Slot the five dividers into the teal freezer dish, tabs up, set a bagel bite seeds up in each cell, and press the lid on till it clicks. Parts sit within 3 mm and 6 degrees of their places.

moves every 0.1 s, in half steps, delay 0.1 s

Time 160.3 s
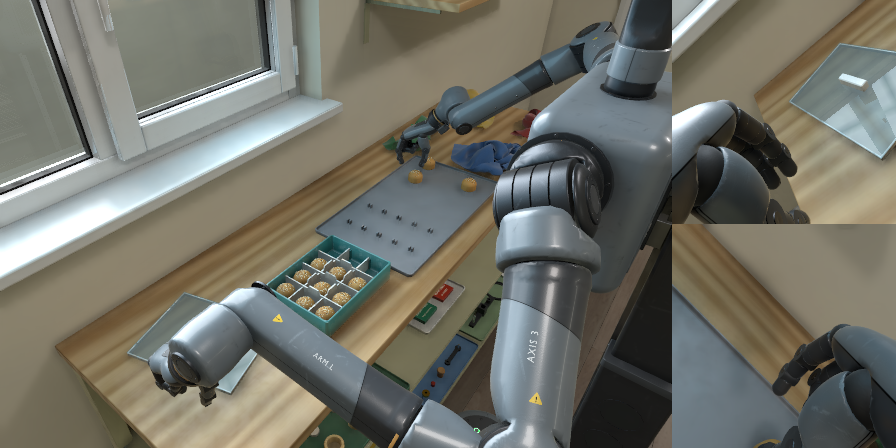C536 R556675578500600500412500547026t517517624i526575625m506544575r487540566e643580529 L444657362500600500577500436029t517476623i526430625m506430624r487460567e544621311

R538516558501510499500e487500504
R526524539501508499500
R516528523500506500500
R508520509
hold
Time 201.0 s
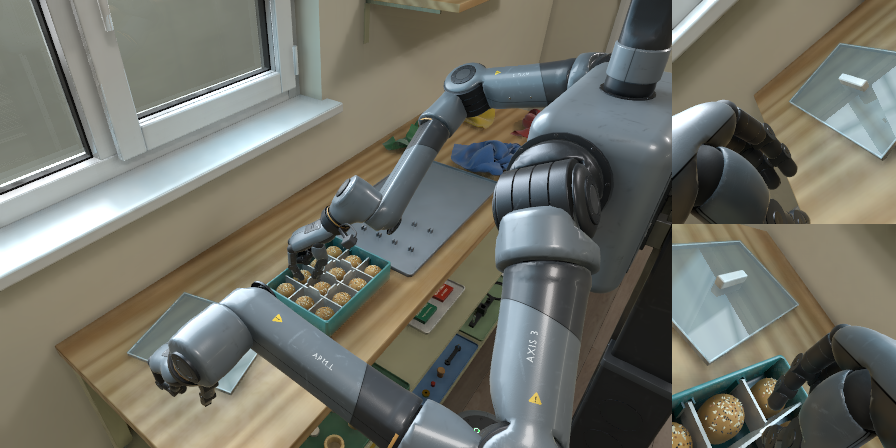C536 R481677449500600500401500514004t517532623i525561625m506544575r487540567e569595502 L444657361500600500577500436029t517476623i526430625m506430624r487460567e543621311

hold
R513500479499496501500e500498500
R528502457500492503500e497500497
R537510440500490503500e499512493
R537518437500490503500e496518487
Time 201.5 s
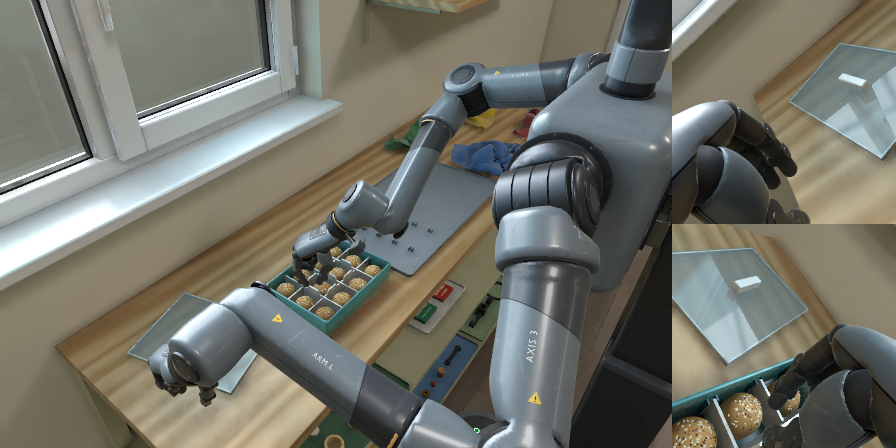C536 R486677441499600500400499509004t517532623i525561625m506544575r487540567e569595501 L444657361500600500577500436029t517476623i526430625m506430624r487460567e543621311

R530532453500490503500
R518542472501492501500
R507536490
R503526497500498500500
R500514500
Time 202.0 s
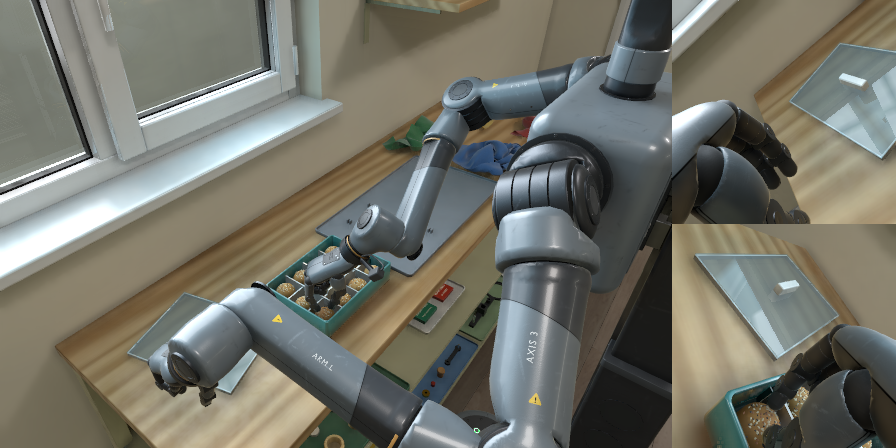C536 R490685434498600500400498504004t517532623i525561625m506544575r487540567e568601498 L444657361500600500577500436029t517476623i526430625m506430624r487460567e543621311

R503504497
R503500497
hold
R501502499
R501498499
R501488499t501500501
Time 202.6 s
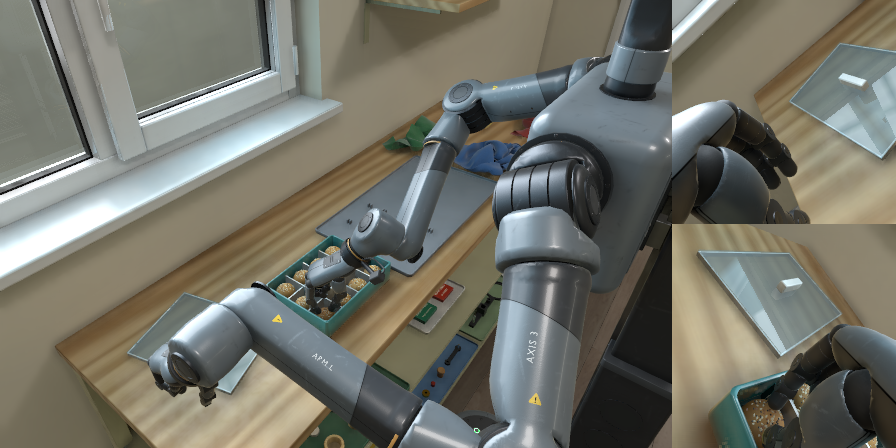C536 R491686434498600500400498504004t516532623i525561625m506544575r487540567e569602498 L444657361500600500577500436029t517476623i526430625m506430624r487460567e543621311

R501474501
R501464513499500499500
R502460523500500497500e502462523
R503466530500500497500
R505478528500500497500
